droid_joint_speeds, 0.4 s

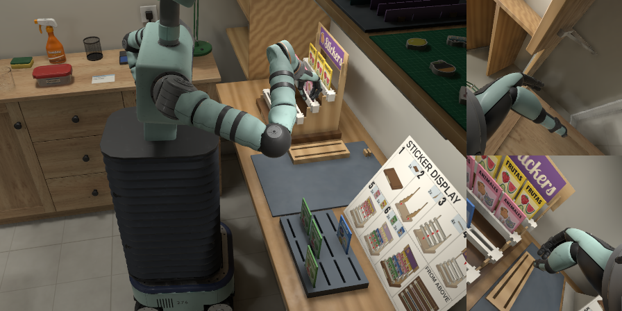R joints 73 49 -41 124 93 -117 103, 473 -87 1083, 8 5 -100, 97 23 8, 10, tips 12 28 105, 17 51 105, 4 51 105. L joints -45 51 -49 111 -57 -99 169, 66 376 729, 47 33 -82, -67 -47 -57, 81, tips 13 10 103, 18 -89 104, 3 -90 105. Torso joints 253. Base. Camera 172 -1349 1844, 4 79 -62, 100 -5 -1

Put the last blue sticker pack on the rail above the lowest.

[-0.61, 0.53, 0.54, 0.07, -0.02, 0.38, -0.69, 0.88, 0.000, 0.000, 0.000, 0.000, 0.000, 0.000, 0.000, 0.000, 0.000, -0.01, 0.01, 0.00, 0.01, 0.00, 0.00, 0.00, 0.00, 0.000, 0.000, 0.000, 0.000, 0.000, 0.000, 0.000, 0.000, 0.000, -0.003, 0.000, 0.000, 0.000]
